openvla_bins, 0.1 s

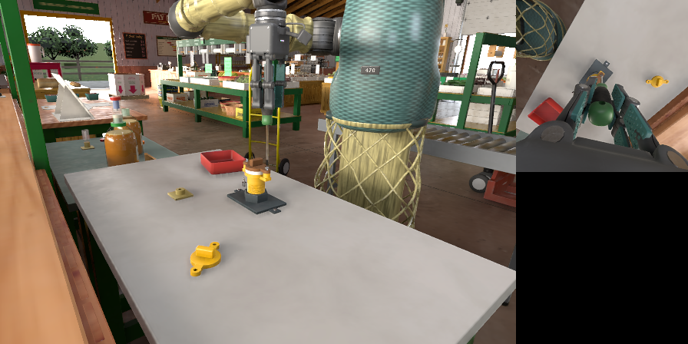R 22 -158 703, -2 95 32, -52 26 -81, 28. Camera 331, 2 -95 -32

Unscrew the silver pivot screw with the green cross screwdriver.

129 128 127 129 165 140 34
